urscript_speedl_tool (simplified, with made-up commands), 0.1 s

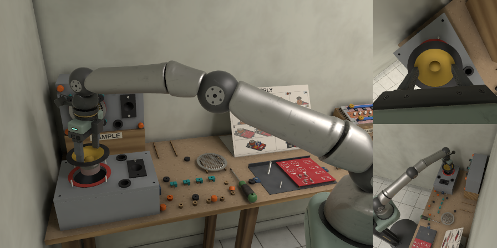R -282 463 715, -8 100 2, 25 0 97, 75. Base. Camera 670, 2 45 89, 100 -4 0

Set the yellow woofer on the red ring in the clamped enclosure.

speedl(in_tool([-0.002, -0.003, 0.034, 0.00, 0.00, 0.00]), a=5)
rq_move(73)
set_base([0.000, 0.000, 0.00])
